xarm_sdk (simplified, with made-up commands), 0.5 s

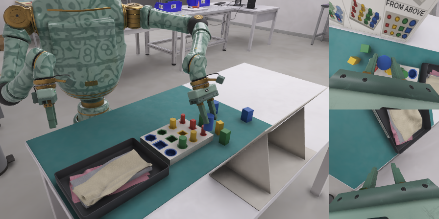R 496 -158 906, 34 0 -94, 94 0 34, 39. L 615 385 885, 44 16 -88, 35 -94 1, 36. Base. Camera 1296 -50 1367, -82 30 -49, 34 94 1
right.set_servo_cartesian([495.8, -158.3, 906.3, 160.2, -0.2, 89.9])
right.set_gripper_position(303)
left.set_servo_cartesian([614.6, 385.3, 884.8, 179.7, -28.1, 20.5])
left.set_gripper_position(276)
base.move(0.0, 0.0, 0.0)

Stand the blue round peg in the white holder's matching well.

right.set_servo_cartesian([495.6, -158.4, 906.5, 160.2, -0.2, 89.9])
left.set_servo_cartesian([628.8, 277.5, 883.2, 179.9, -28.0, 15.9])
left.set_gripper_position(200)
base.move(0.0, 0.1, 0.0)
